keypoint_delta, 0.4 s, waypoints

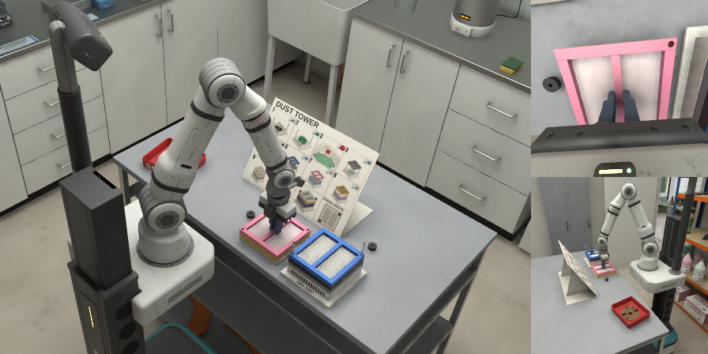R 108 1384 1382, 0 100 0, 73 0 -68, 11. Base. Camera 2283, 4 65 76, 100 -6 0

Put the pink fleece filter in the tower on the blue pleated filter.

R540421490504501497498501504 B500500500
